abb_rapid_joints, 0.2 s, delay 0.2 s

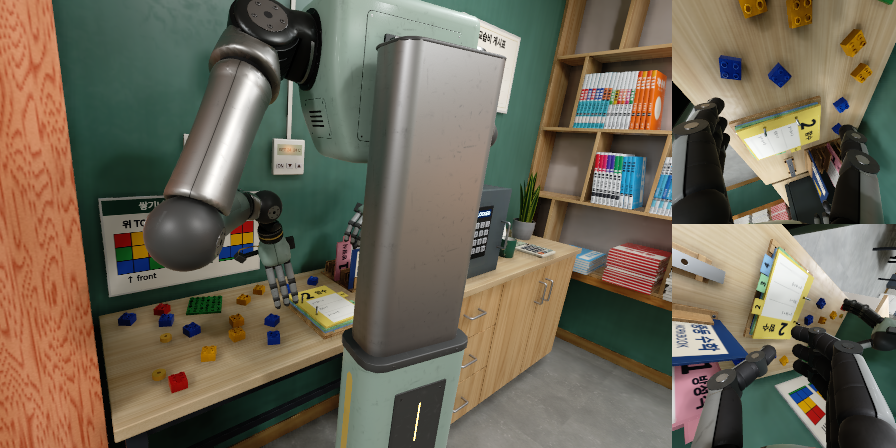R joints 58 57 -91 106 -53 15 3, 361 -150 194, -26 59 -76, -54 57 62, 18, tips 0 -19 145, 23 17 146, 0 17 146, -23 17 147. L joints -35 24 -11 132 -48 -64 -112, 256 132 139, 24 -25 -94, 96 -6 27, 126, tips 0 76 145, 23 -74 147, 0 -74 147, -23 -74 147. Torso joints 915. Base. Camera -562 388 534, 86 -43 -26, -43 -90 7
T_ROB_R: MoveAbsJ [58.1,57.3,-90.9,105.7,-53.4,14.6,3.3], vmax, fine, tool0;
T_ROB_R: g_MoveTo 18.2;
T_ROB_R: Set_thumb [0.0,-18.5,145.2];
T_ROB_R: Set_index [23.0,17.0,146.4];
T_ROB_R: Set_middle [0.0,17.4,146.4];
T_ROB_R: Set_ring [-23.0,17.1,146.6];
T_ROB_L: MoveAbsJ [-34.9,23.8,-11.4,131.6,-47.5,-64.0,-111.9], vmax, fine, tool0;
T_ROB_L: g_MoveTo 126.1;
T_ROB_L: Set_thumb [0.0,75.7,144.9];
T_ROB_L: Set_index [23.0,-74.1,146.5];
T_ROB_L: Set_middle [0.0,-74.1,146.5];
T_ROB_L: Set_ring [-23.0,-74.1,146.5];
Set_torso [915.0];
Set_base [0.0,0.0,0.0];

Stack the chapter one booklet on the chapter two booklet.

T_ROB_R: MoveAbsJ [69.2,50.9,-94.3,101.3,-66.1,9.4,-13.9], vmax, fine, tool0;
T_ROB_R: g_MoveTo 18.1;
T_ROB_R: Set_thumb [0.0,-18.9,144.9];
T_ROB_R: Set_index [23.0,17.1,146.3];
T_ROB_R: Set_middle [0.0,18.0,146.5];
T_ROB_R: Set_ring [-23.0,17.0,146.6];
T_ROB_L: MoveAbsJ [-35.0,23.9,-11.5,131.7,-47.3,-64.0,-112.0], vmax, fine, tool0;
Set_base [-0.2,-0.2,0.0];
